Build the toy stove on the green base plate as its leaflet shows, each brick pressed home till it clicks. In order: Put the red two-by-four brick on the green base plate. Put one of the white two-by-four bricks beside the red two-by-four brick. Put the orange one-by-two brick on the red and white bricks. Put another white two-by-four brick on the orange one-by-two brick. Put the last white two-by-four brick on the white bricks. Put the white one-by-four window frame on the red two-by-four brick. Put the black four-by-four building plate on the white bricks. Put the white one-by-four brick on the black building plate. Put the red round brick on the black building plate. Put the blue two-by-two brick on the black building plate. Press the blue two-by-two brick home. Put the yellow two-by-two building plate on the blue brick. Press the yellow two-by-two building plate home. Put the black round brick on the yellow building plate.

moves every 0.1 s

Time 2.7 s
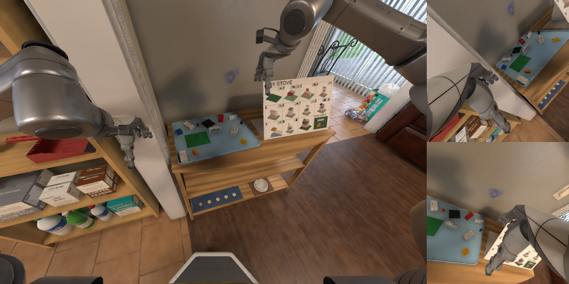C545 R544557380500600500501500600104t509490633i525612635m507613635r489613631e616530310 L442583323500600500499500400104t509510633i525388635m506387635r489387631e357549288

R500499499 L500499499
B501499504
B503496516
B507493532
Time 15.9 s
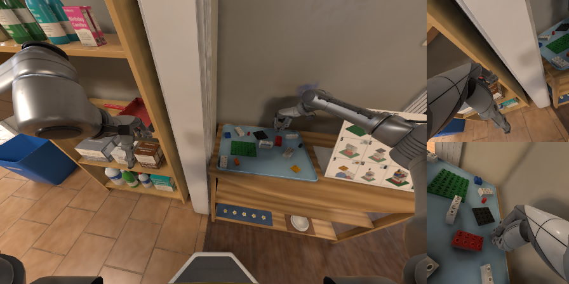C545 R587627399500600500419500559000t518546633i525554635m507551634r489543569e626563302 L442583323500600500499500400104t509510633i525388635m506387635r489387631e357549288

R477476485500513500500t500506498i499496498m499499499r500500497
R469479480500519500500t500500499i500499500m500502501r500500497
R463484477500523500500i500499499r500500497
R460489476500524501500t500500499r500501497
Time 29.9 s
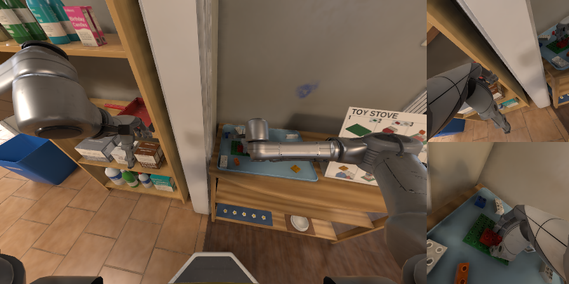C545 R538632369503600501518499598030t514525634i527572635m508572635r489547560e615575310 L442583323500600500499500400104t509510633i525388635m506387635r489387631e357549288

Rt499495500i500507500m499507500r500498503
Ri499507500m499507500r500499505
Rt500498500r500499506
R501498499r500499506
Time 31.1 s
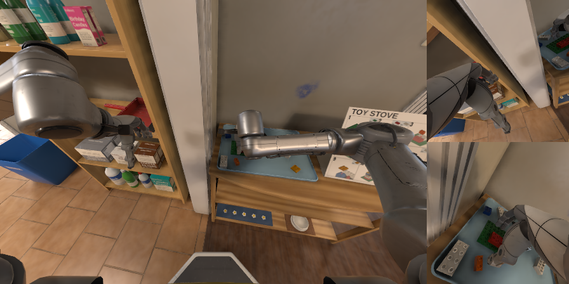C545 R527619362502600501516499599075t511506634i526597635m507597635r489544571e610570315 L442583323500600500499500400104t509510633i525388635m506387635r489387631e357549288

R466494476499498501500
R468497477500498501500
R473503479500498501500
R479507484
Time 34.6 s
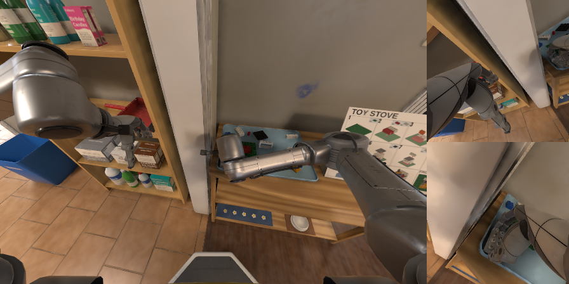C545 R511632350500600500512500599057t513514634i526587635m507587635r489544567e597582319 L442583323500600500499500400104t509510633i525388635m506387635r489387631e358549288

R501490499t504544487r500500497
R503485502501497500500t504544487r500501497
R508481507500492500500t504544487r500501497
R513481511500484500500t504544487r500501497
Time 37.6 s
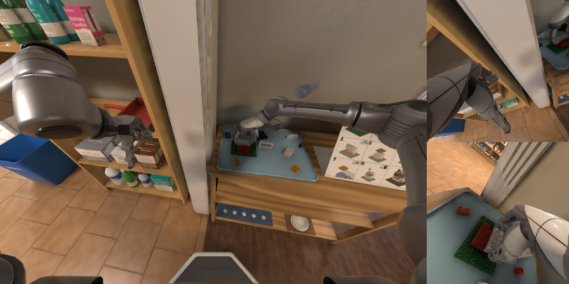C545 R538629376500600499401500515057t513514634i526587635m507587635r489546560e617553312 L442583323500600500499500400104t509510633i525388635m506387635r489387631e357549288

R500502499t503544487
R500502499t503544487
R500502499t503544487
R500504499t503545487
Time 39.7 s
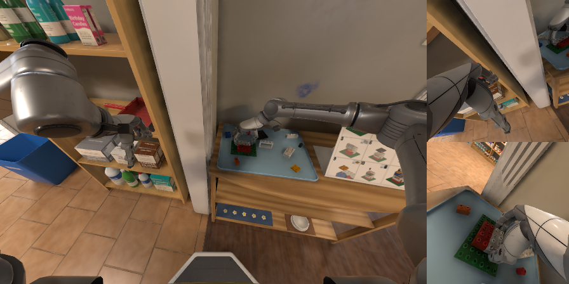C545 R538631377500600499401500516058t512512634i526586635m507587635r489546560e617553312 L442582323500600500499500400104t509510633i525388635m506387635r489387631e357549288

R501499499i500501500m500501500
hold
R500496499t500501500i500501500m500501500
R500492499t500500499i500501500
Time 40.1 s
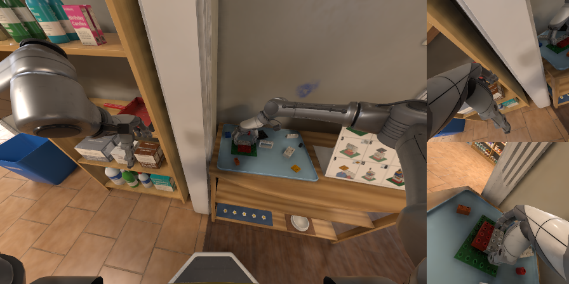C545 R538630376500600498401500516062t512510634i526588635m507588635r489546560e617553312 L442582323500600500499500400104t509510633i525388635m506387635r489387631e357549288

R501488499501500500500t499496500i500505500m500504500
R501486500501499500500t499493500i500508500m500509500r500498505
R501489500501499500500t499496500i499506500m500508500r500497507
R501494499t500501500i499502500m499503500r500498508
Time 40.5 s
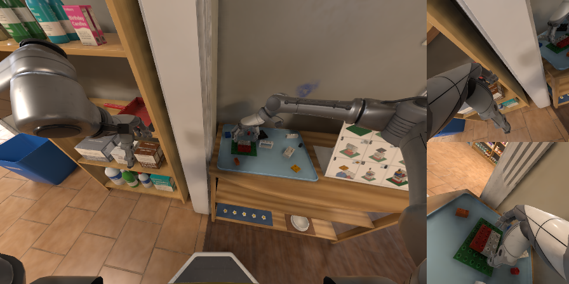C545 R538626377500600500401500515075t511505634i526595635m507596635r489544566e617551312 L442582323500600500499500400104t509510633i525388635m506387635r489387631e357549288

Rm499499500r500499506
Rm500498500r500500504
hold
Rt501504500i500496500m500497500r500500501
Rt501507500i500492500m500494500r500500501
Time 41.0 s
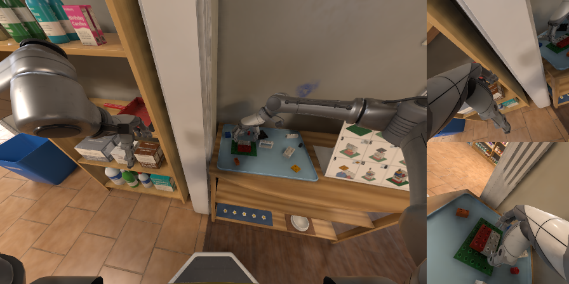C545 R538625376500600500401500515070t512508634i526594635m507594635r489544571e618551311 L442582323500600500499500400104t509510633i525388635m506387635r489387631e357549288

Rt502510500i500490500m500491500
Rt502511500i500489500m500489500
Rt502511500i500489500m500489500
Rt502510500i500494500m500489500
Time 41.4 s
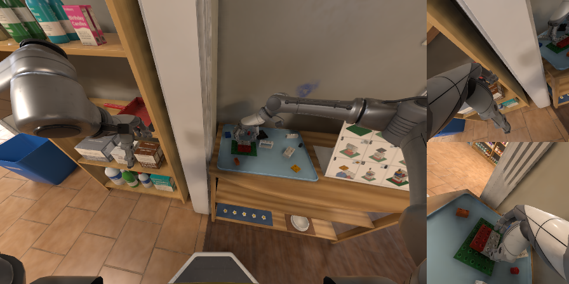C545 R538625376500600500401500515048t513519634i526582635m507584635r489544571e618551311 L442582323500600500499500400104t509510633i525388635m506387635r489387631e357549288

Rt500503500i500495500m500495500
Rt500501500i500497500m500496500
Rt500498500i500501500m499500500
Rt500508499i500497499m500495499r500500499
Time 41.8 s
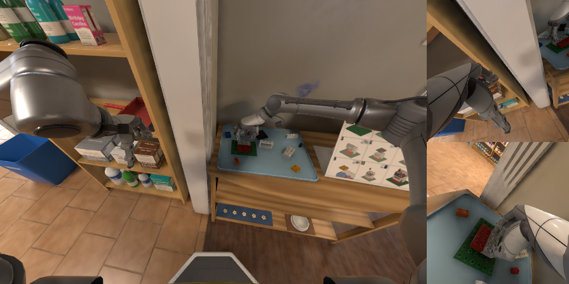C545 R538626376500600500401500515035t514524634i526576635m507575635r489544571e618551311 L442582323500600500499500400104t509510633i525388635m506387635r489387631e357549288

Rt500500501i500499500m500499500r501500500
Rt500499500i500501500r501500500
Rt500509498i499495499m500496499r500500499
Rt500501500i500499500m500501500r499500500
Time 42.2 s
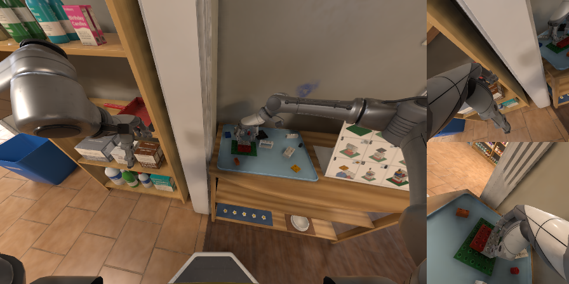C545 R538626376500600500401500515033t514525634i526576635m507574635r490544571e618551311 L442582323500600500499500400104t509510633i525388635m506387635r489387631e357549288

hold
Ri501502501m500503501r500500501
R500500499
hold
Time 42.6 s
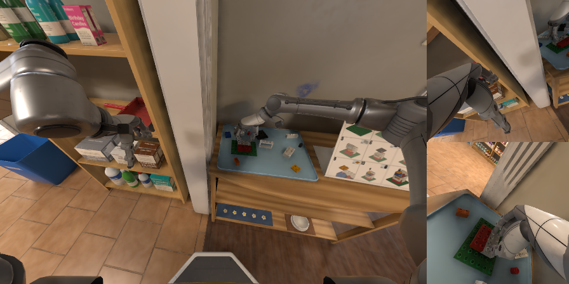C545 R538626376500600500401500515031t515527634i526574635m507575635r489544571e618551311 L442582323500600500499500400104t509510633i525388635m506387635r489387631e357549288

hold
hold
R500500499
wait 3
R500500499
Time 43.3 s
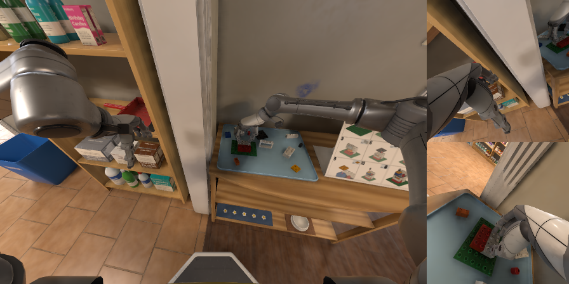C545 R538626376500600500401500515031t515527634i526574635m507575635r489544571e618551311 L442582323500600500499500400104t509510633i525388635m506387635r489387631e357549288

R500502499
R501504499
R501506499
R501507499
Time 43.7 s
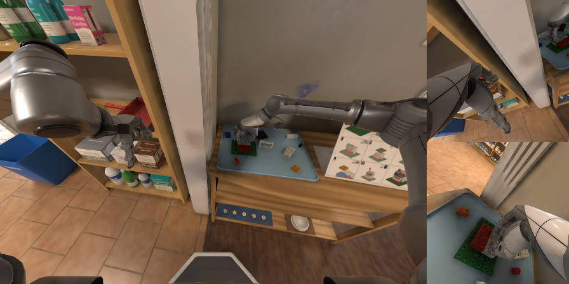C545 R538627377500600500401500515031t515527634i526574635m507574635r489544571e618552312 L442582323500600500499500400104t509510633i525388635m506387635r489387631e357549288

R501510499
R501513499i499501500
R501516499
R501517499m500501500
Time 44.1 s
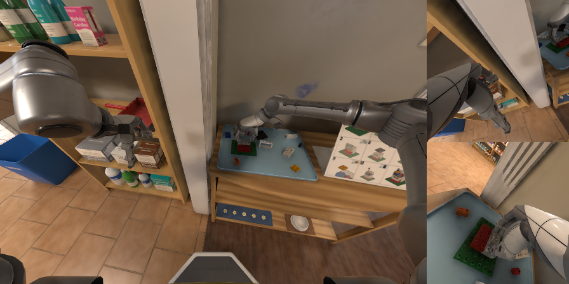C545 R538627378501600500401501515032t515526634i525574635m507574635r489544571e617552313 L442582324500600500499500400104t509510633i525388635m506387635r489387631e358549289

R502518499
R502514499t500503500i500501500m500499500
R502509499t501508499i500498500m500497500r500500498
R502506499t501514497i499495499m500494498r500500497e500500500
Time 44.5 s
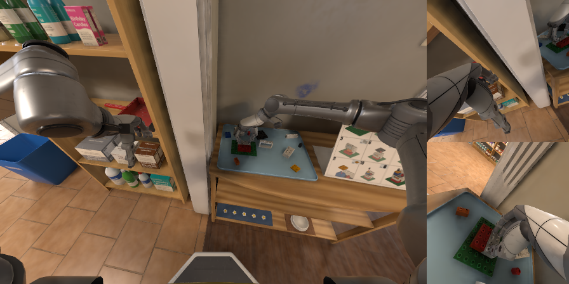C545 R538627378501600500401501515031t515526634i525574635m507573635r489544571e617552313 L442582324500600500499500400104t509510633i525388635m506387635r489387631e358549289

Rt501516496i499493499m500494498r500500497
Rt501511498m500497499r500500497
Rt498490503i501504502m500506502r500500503
R503504498i501506502
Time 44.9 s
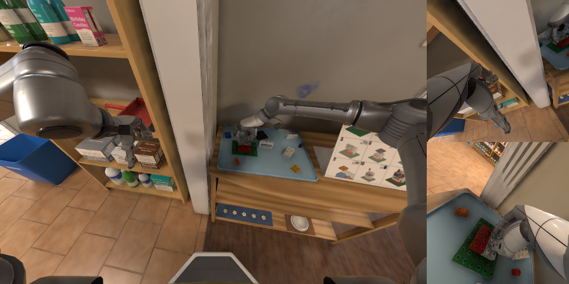C545 R538628377500600500401500515018t516536632i525570634m507571634r489543570e617552312 L442583324500600500499500400104t509510633i525388635m506387635r489387631e358549288

Ri501507502
R502503498t499492501i501509502m500504501
R501499498t498490500i501513502m500508501
R501495498t498485500i501517501m500512501
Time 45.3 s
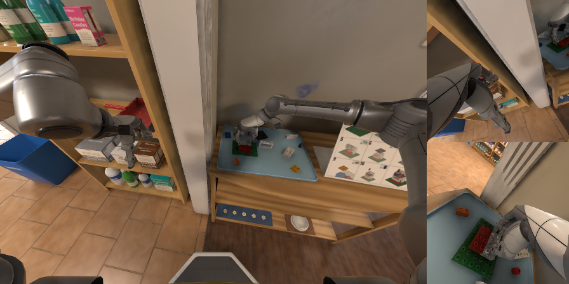C545 R538627377500600500401500515038t514525634i526581636m507578635r489544572e617552312 L442583323500600500499500400104t509510633i525388635m506387635r489387631e357549288

R501492499i500510500m500507500
R500490499t499497500i500500499m500502500
R500490499i500495500
R500493499t500503500
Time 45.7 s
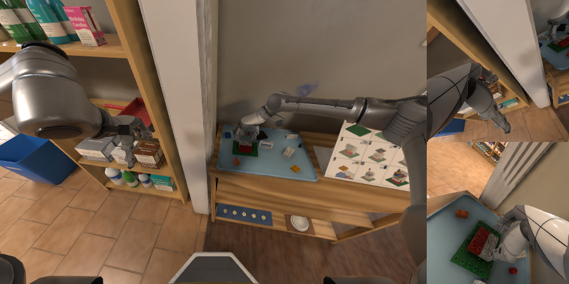C545 R539624377500600500401500515048t513519634i526583636m507583635r489544572e618550311 L442583323500600500499500400104t509510633i525388635m506387635r489387631e357549288

R500496499i500498500m500499500
hold
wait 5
R499500499
hold
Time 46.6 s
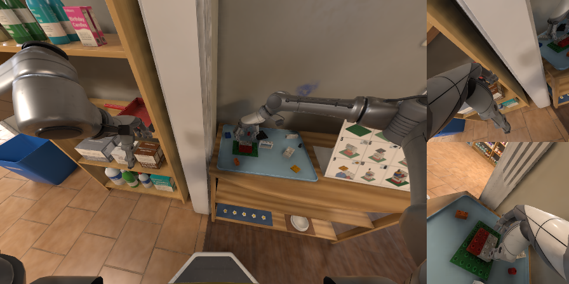C545 R538624377500600500401500515046t514520634i526582636m507582635r489544572e618550311 L442583323500600500499500400104t509510633i525388635m506387635r489387631e357549288

hold
hold
R498496493500498500500t500503500i500496500m500496500
R495492486500495500500t501504500i500494500m500495500
R491491477501491500500i500494500m500495500
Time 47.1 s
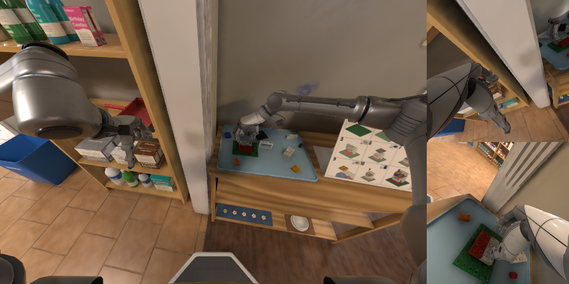C545 R537622373500600500401500510039t514523634i526577636m507578635r489544572e618549311 L442583323500600500499500400104t509510633i525388635m506387635r489387631e357549288

R487493470500487500500t501504500i500495500m500495500
R484496463500482500500m500496500e498499502
R482497459499480500500t501504500e497500502
R484498462499482500500t500501500i500498500e496501504
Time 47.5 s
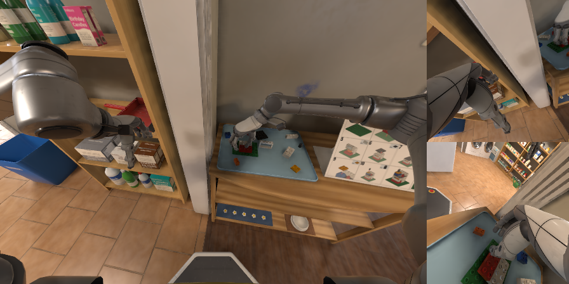C545 R530620358500600500401501485031t515526634i526574636m507573635r489544572e619548310 L442583323500600500499500400104t509510633i525388635m506387635r489387631e357549288

R486500468499485500500t501509498i499494498m500495498r500500498
R490503477499490501500t500501500i499500500m501500500r500500499
R494505484499494501500i500502500m500501500
R498503492r500500501
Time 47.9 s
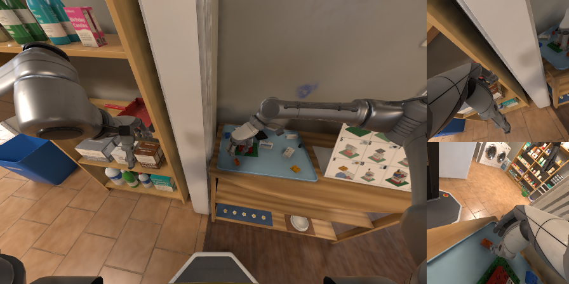C545 R526622350500600500404500473028t515529634i525573635m507573635r489544571e618550311 L442583323500600500499500400104t509510633i525388635m506387635r489387631e357549288

hold
hold
R499505499
R499511499501499500500
R500516499
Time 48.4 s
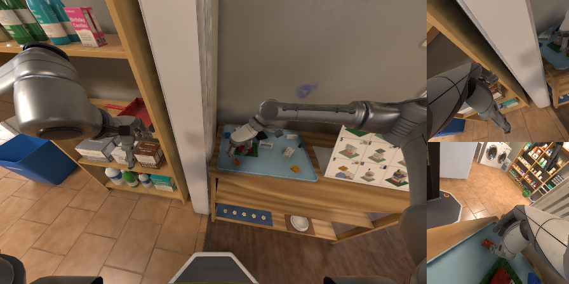C545 R526624350500600500404500473029t515528634i526574635m507573635r489544571e618551311 L442583323500600500499500400104t509510633i525388635m506387635r489387631e357549288

R501517500
R501517500
R500514499
R500511498e496503503
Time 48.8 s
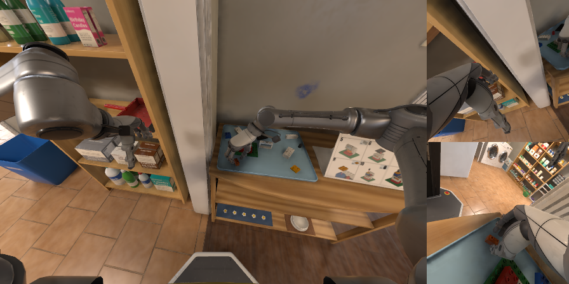C545 R526631350500600500404500472029t515528634i526574635m507573635r489544571e617556312 L442583323500600500499500400104t509510633i525388635m506387635r489387631e357549288

R500507499e496502503
hold
hold
hold
hold
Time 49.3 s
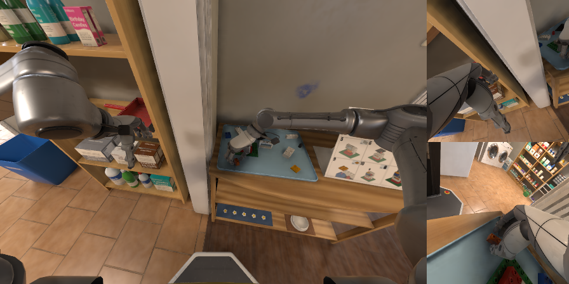C545 R526633350500600500404500472029t515528634i526574635m507573635r489544571e617555312 L442583323500600500499500400104t509510633i525388635m506387635r489387631e357549288

Rt500502500i500499500m500499500
Rt501505500i500496500m500496500
hold
Rt501504500i500495500m500495500
Rt500503500i500495500m500495500
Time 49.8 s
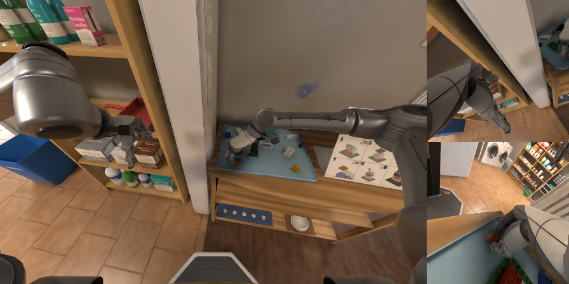C545 R526633350500600500404500472019t516533634i526569635m507568635r489544571e617555312 L442583323500600500499500400104t509510633i525388635m506387635r489387631e357549288

Rt500503500i500495500m500495500
Rt500503500i500495500m500495500
Rt501503500i500495500m500495500
Rt500499500i500497500m501500500
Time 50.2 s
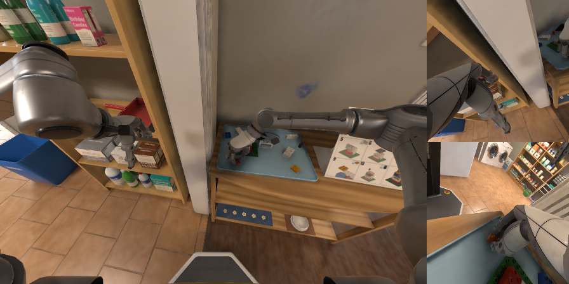C545 R526633350500600500404500472013t516534634i526564636m507563636r489544571e617555312 L442583323500600500499500400104t509510633i525388635m506387635r489387631e357549288

Rt501507498i499497499m500498499r500500499
Rt501515496i498495498m499495497r500500497
Rt502521493i498492497m499491496
Rt502519494r500500497
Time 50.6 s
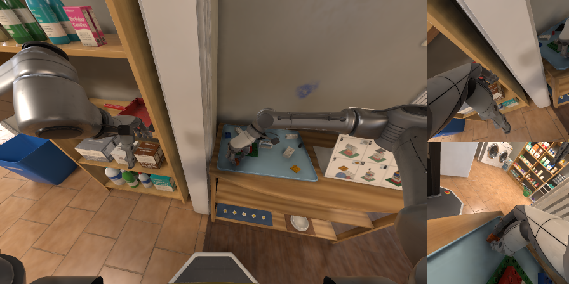C545 R526633350500600500404500472011t516537634i525564636m507563635r489544569e617555312 L442583323500600500499500400104t509510633i525388635m506387635r489387631e357549288

Rt502519493i499490496m500490495r500500497
R501498499t501518494m499490496r500500497
R501493499t501519494r500500497
R501488499t501519494r500501497
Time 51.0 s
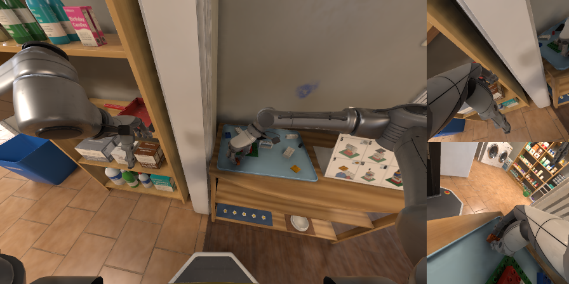C545 R526631350500600500404500472010t516536634i526563635m506563635r489544565e617555312 L442583323500600500499500400104t509510633i525388635m506387635r489387631e357549288

R502486502500506500500t501519494r500501497
R504487506500514500500t501519493r500501497
R506489509500522500500t501519493
R507491509500527500500t501519493r500501498
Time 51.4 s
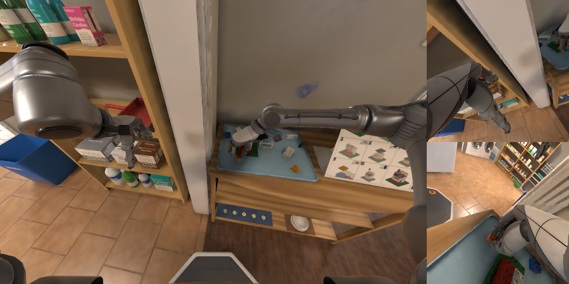C545 R527627353500600500401500489010t516537634i526563635m506563635r489545562e620551309 L442583323500600500499500400104t509510633i525388635m506387635r489387631e357549288

R508492510500530500500t501519494
R507492510500531500500t501519494r500502499
R507492510501532501500t501519494
R507493509501532501500t501519493
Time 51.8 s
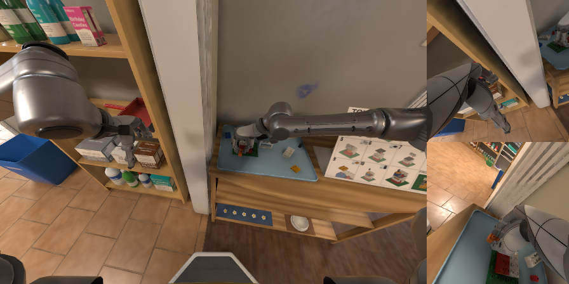C545 R531624358500600500407500537010t516536634i526563635m506563635r489547560e625548305 L442583323500600500499500400104t509510633i525388635m506387635r489387631e357549288

R507494509501532501500t501519493
R507494509501532500500t501519493
R508495510501533500500t501519493
R507495510501533500500t501519494
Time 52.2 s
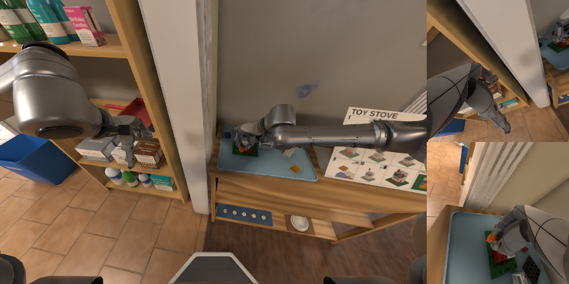C545 R534622362500600499433500574010t516537634i526563635m506563635r489547560e628555302 L442583323500600500499500400104t509510633i525388635m506387635r489387631e357549288

R507496510500533500500t501519494e495515504
R507496510500532500500t501519494e492513507
R507496510501532499500t501519493e489512510
R507497510501532499500t501519493e485512513
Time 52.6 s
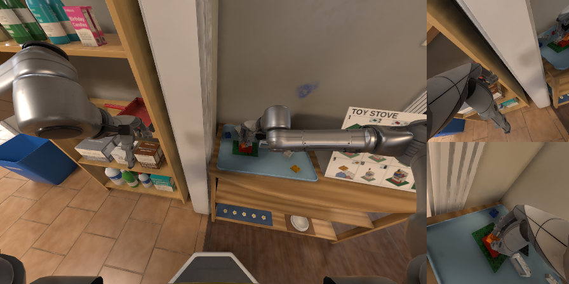C545 R536620366499600499467500595010t516536634i526563635m506563635r489547560e626560303 L442583323500600500499500400104t509510633i525388635m506387635r489387631e357549288

R507499510501531499500t501519493e484511514
R507501510500529499500t500519493e483512514
R506504509500524499500t500519493e485511512
R505507507500518499500t500519493e486510510
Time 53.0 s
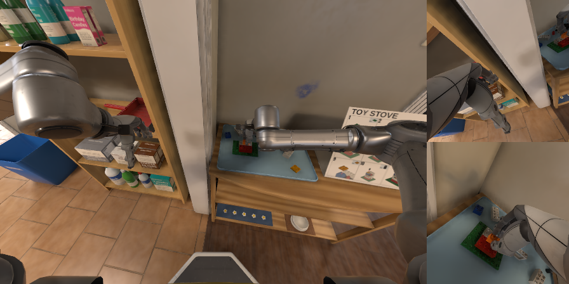C545 R539621370499600500507500600010t516536634i526563635m506563635r489547560e620564308 L442583323500600500499500400104t509510633i525388635m506387635r489387631e357549288

R504510503500510499500t500519494e491508506
R502509501500504499500t500519494
R501506499t500519493
Rt500519493i498491497
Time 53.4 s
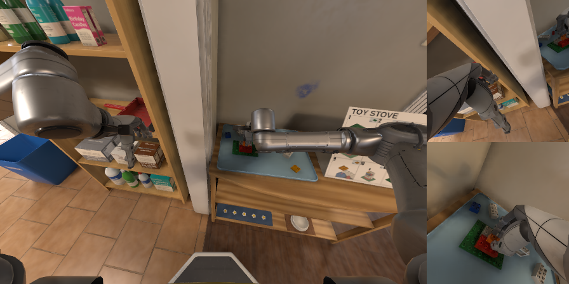C545 R540624371500600499516501599010t516536634i526563635m506563635r489547560e618566309 L442582323500600500499500400104t509510633i525388635m506387635r489387631e357549288

R500499499t500519493
Rt500519493
Rt500519494
Rt500519494
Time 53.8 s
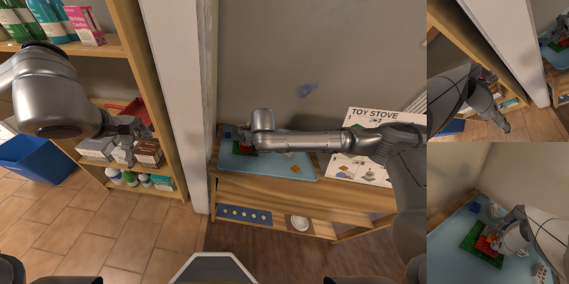C545 R540624371500600500516500599010t516537634i525563635m506563635r489547560e618566310 L442582323500600500499500400104t509510633i525388635m506387635r489387631e357549288

R500500499501499500500t500519494
R500501498501498499500t500519493
R501502498501498499500t500519493
Rt499519493
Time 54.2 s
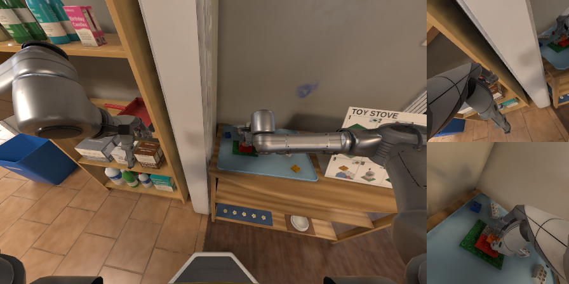C545 R540625371501600501514499599010t516537634i525563635m506563635r489547560e618567309 L442582323500600500499500400104t509510633i525388635m506387635r489387631e357549288

R500501499t499519493
R500502499t499519493
R500503499t499519493
R500503499t499519493
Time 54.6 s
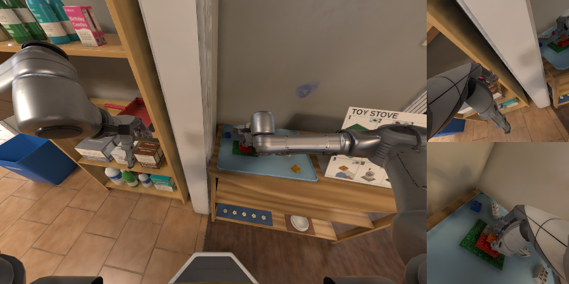C545 R540626371501600501514499599010t516537634i525563635m506563635r489547560e618568309 L442582323500600500499500400104t509510633i525388635m506387635r489387631e357549288

R500504499t499519494
R501505499t499519494
R501506499t499519494
R500507499t499519493
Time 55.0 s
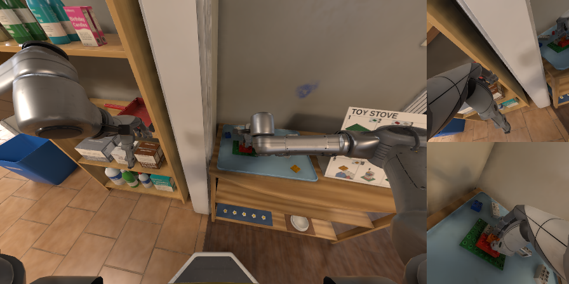C545 R540627371501600501514499599010t516536634i525563635m506563635r489547560e618568309 L442583323500600500499500400104t509510633i525388635m506387635r489387631e357549288

Rt499519493m500491496
Rt499519493
R501505499t499519493
R501503499t498519493
R501502499t498519493
Rt498519493
R500502499t498519493
Rt498519493
Rt498519493
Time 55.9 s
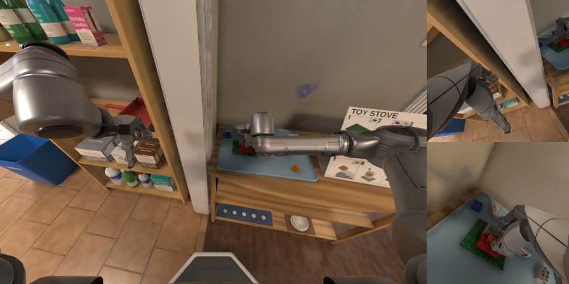C545 R540627371501600501514499599010t516536634i525563635m507562635r489547560e618568309 L442582324500600500499500400104t509510633i525388635m506387635r489387631e357549288

R501501499t499510497i499496498m500496498
R501500499t500500501i500500501m500499500
R500499499t500499500i500501500m500501500
hold
Rt500500499i500501499m500501499
Rt500499500i500501500m500501500
Rt499496500i500505500m500506500
